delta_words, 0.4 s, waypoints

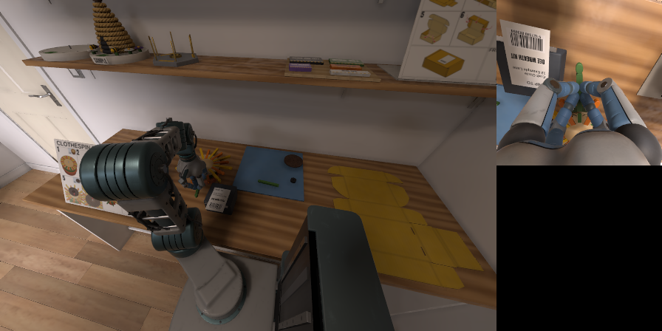R -222 564 465, 0 100 0, -70 0 72, 8, tips 0 -13 158, 14 0 158, 0 14 158, -13 0 158. Base. Head -78 44. Camera 674, 0 69 72, 100 0 0

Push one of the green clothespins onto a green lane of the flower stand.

R right 1 away 7 tipaway 0 close 8t500510496i486500493m500487493r513500493 E500500
